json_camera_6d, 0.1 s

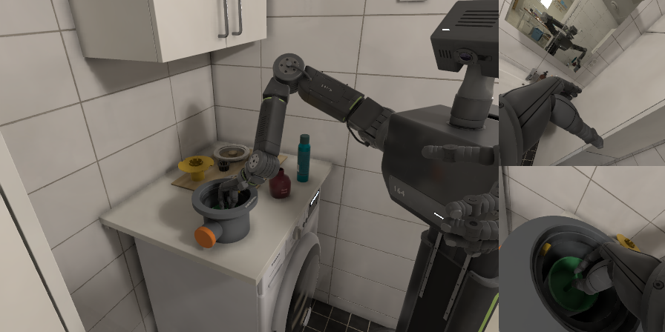R -71 131 970, -15 93 34, -80 -32 51, 8, tips 12 28 105, 18 48 106, 4 47 105, -11 40 103, -24 42 92. L 175 12 281, -95 1 32, 27 -53 81, 81, tips 13 10 103, 18 -89 104, 3 -89 105, -11 -90 102, -24 -88 86. Base. Camera 1538, -3 -89 -46
{"right": {"position": [-0.071, 0.131, 0.970], "rotation": [-0.580, 0.199, -0.790, -0.801, -0.318, 0.508], "gripper": 0.008, "thumb": [0.012, 0.028, 0.105], "index": [0.018, 0.048, 0.106], "middle": [0.004, 0.047, 0.105], "ring": [-0.011, 0.040, 0.103], "little": [-0.024, 0.042, 0.092]}, "left": {"position": [0.175, 0.012, 0.281], "rotation": [-0.172, -0.849, -0.499, 0.266, -0.528, 0.807], "gripper": 0.081, "thumb": [0.013, 0.010, 0.103], "index": [0.018, -0.089, 0.104], "middle": [0.003, -0.089, 0.105], "ring": [-0.011, -0.090, 0.102], "little": [-0.024, -0.088, 0.086]}, "base": [0.000, 0.000, 0.000]}

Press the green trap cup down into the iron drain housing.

{"right": {"position": [-0.072, 0.123, 0.966], "rotation": [-0.580, 0.199, -0.790, -0.801, -0.318, 0.508], "gripper": 0.009, "thumb": [0.012, 0.026, 0.105], "index": [0.017, 0.050, 0.106], "middle": [0.004, 0.048, 0.105], "ring": [-0.011, 0.042, 0.103], "little": [-0.024, 0.045, 0.092]}, "left": {"position": [0.175, 0.012, 0.281], "rotation": [-0.171, -0.850, -0.498, 0.266, -0.527, 0.807], "gripper": 0.081, "thumb": [0.013, 0.010, 0.103], "index": [0.018, -0.089, 0.104], "middle": [0.003, -0.089, 0.105], "ring": [-0.011, -0.090, 0.102], "little": [-0.024, -0.088, 0.086]}, "base": [0.000, 0.000, 0.000]}
